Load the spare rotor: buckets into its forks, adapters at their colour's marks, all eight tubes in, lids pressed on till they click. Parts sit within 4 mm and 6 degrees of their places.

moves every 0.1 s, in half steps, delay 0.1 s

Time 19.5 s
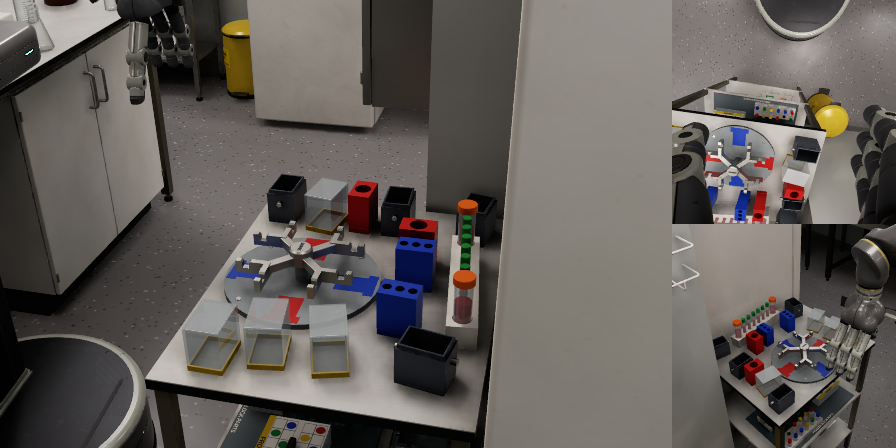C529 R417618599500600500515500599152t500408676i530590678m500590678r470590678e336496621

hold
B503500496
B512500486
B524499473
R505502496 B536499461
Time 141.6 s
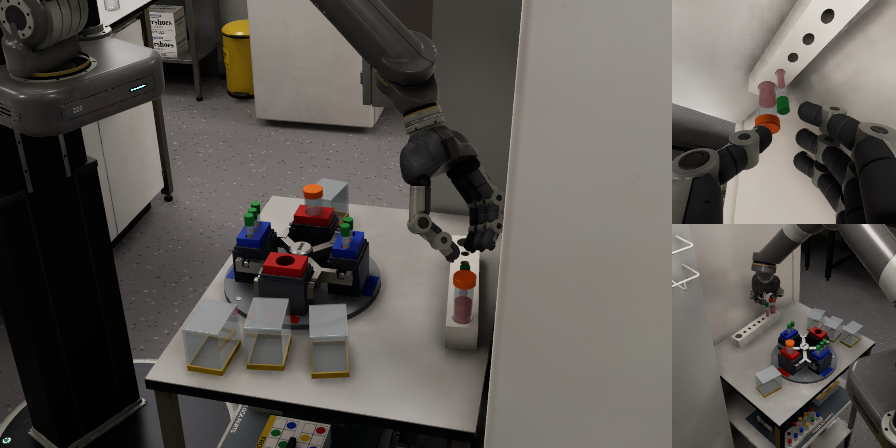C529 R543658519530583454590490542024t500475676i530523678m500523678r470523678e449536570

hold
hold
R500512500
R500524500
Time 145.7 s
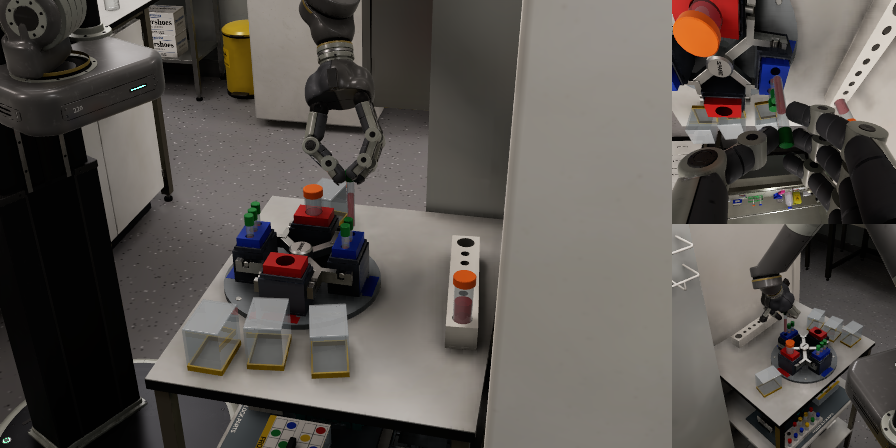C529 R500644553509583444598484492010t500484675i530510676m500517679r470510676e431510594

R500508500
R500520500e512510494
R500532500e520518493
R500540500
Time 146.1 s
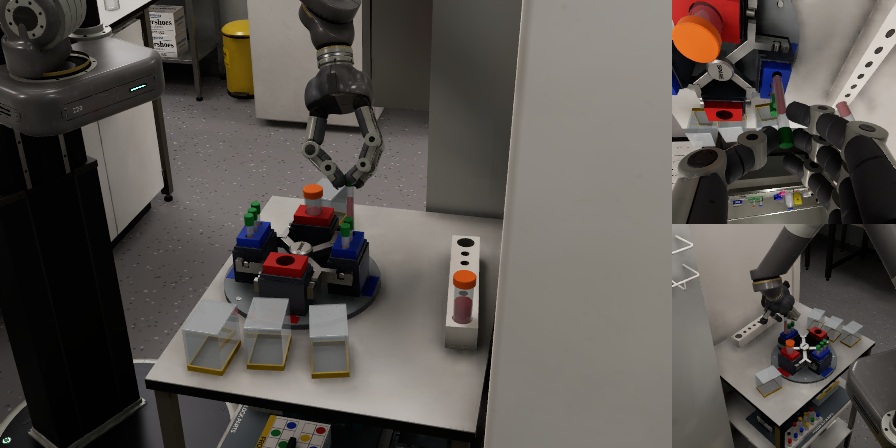C529 R500647553509583444598484492010t500484675i530510676m500517679r470510676e432511594

R500544500
R499546502
R499546502
R500542500
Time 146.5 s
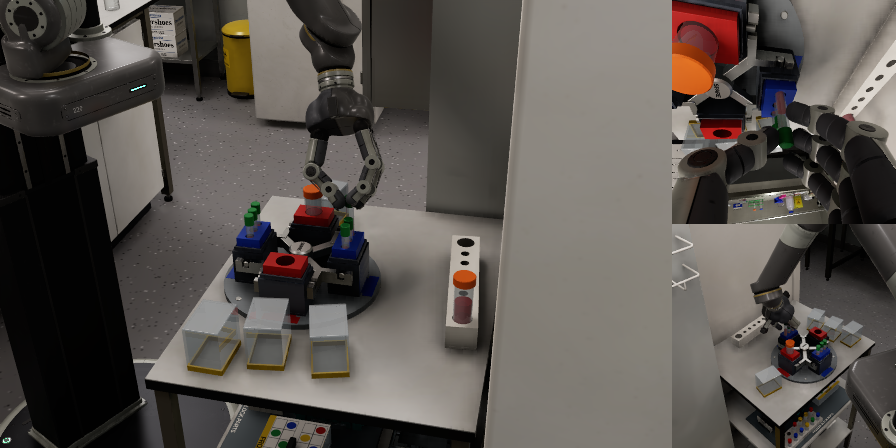C529 R500657553509583445598484492010t500484675i530510676m500517679r470510676e438517594

R500532500
R500520500
hold
R498502499
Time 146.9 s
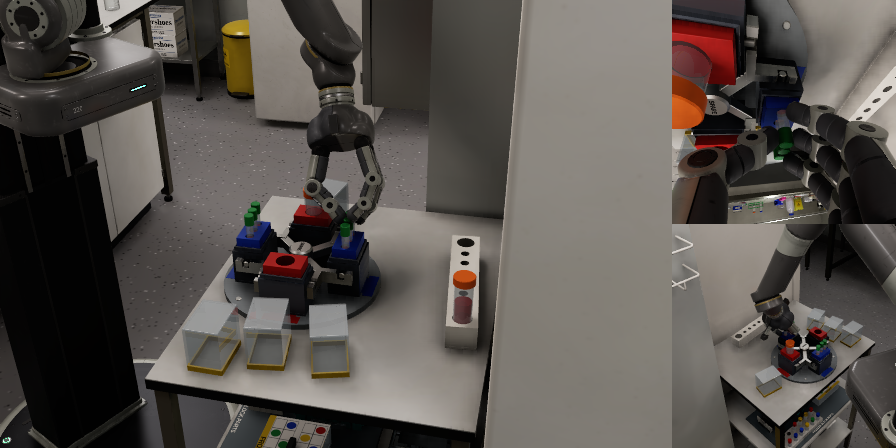C529 R500663553509583445598484492010t500484675i530510676m500517679r470510676e443521595

Rm500488496
hold
Rt500505499m500491497
Rt500502500m500497499
R500502500t500499500i500501500m500501500r500501500
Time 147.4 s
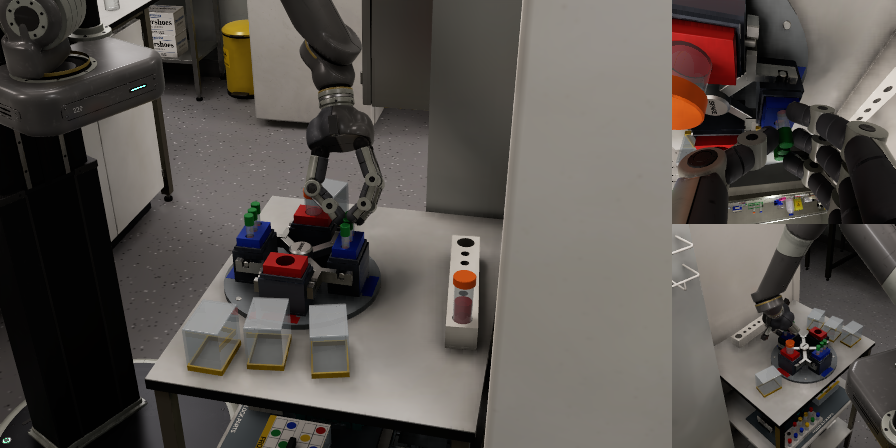C529 R500663553509583445598484492010t500483675i530510676m500517679r470510676e443521594

Rt500498500i500503500m500502500r500502500
R500496500t500497499i500504500m500503499r500504500
R500484500t500495499i500505500m500504499r500505500
R504470495500498500500t500487500i500515501m500511499r500516501
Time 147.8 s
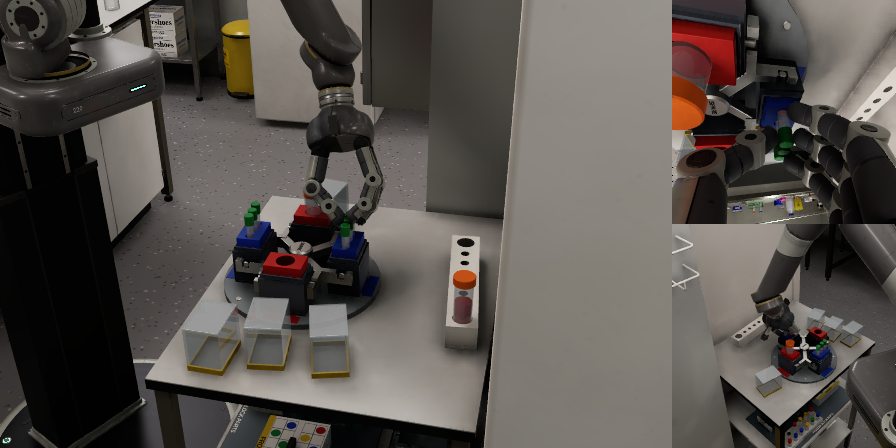C529 R500662553509583445598484492016t500481675i530513676m500520678r470513676e442520594

R519452477502488501500t500486501i500517502m500512500r500517502
R540442455503476502500r500514502
R559458434506462505500i500508501r500508501
R567482423507450508500m500501500
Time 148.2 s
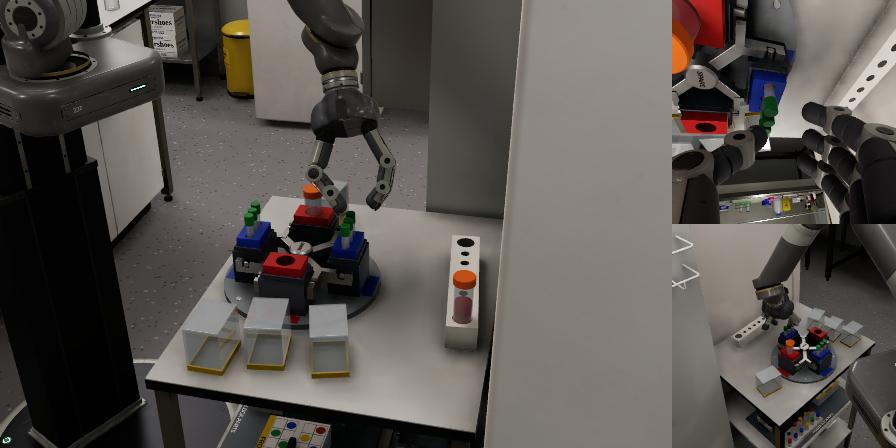C529 R505653548513583446599485502038t500469675i530528678m500531678r470528678e437516591

R569496424505446506500t500498500
R564502430505448506500
R556506437505450506500
R556508437505452506500
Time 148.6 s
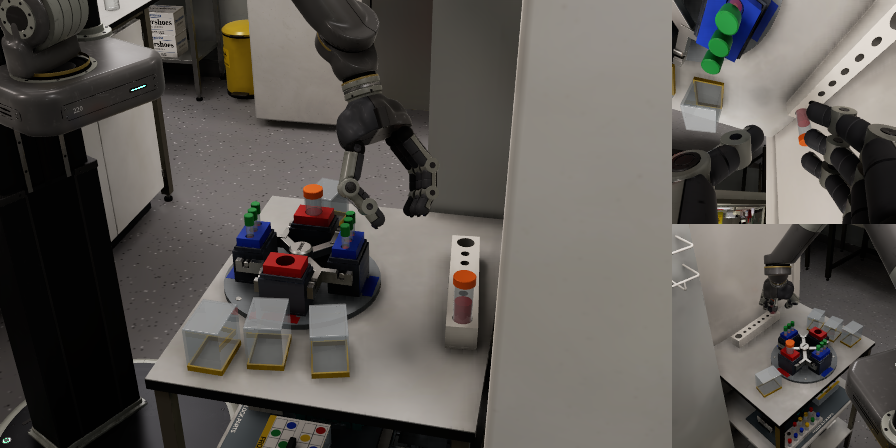C529 R520651532526587458592491538042t500466676i530531678m500532678r470532678e435519575

R556510437504454505500
R557514435501456506500
R559516437501458506500e487578389
R550518445502468504500e494574411
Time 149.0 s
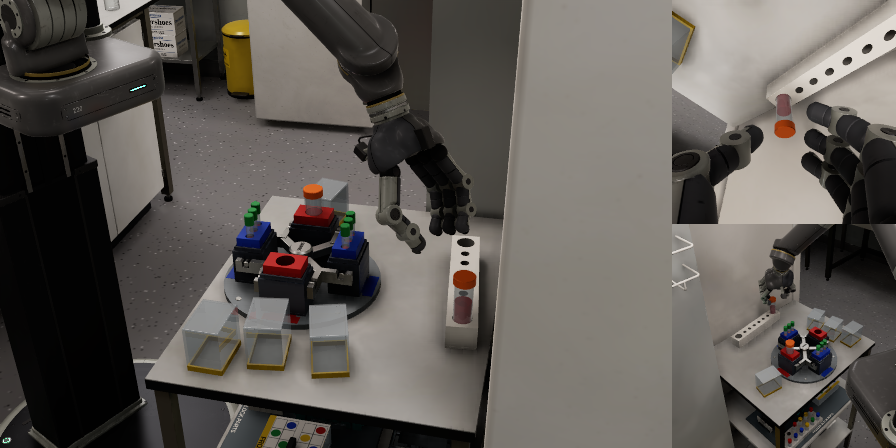C529 R534654517534590472571495571043t500466676i530531678m500532678r470532678e433534547

R538520456502482501500
R523514482501490498500
hold
hold
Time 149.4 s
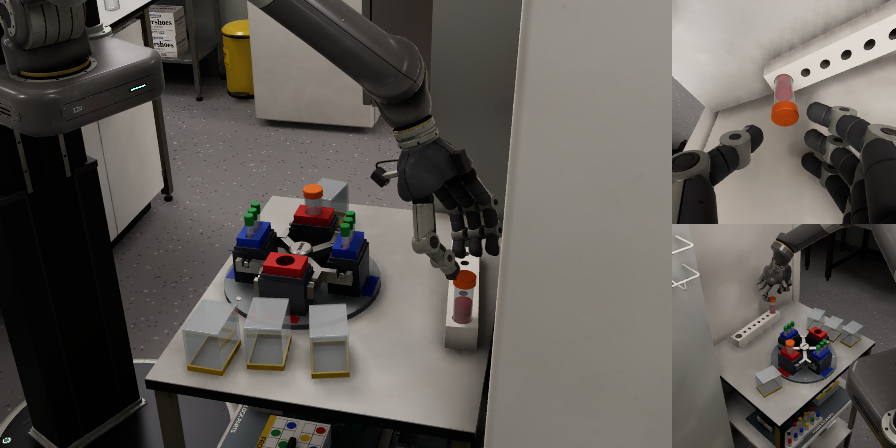C529 R541657509536591478561495579043t500466676i530531678m500532678r470532678e434542541

hold
R500510500
R501522498
R501532498
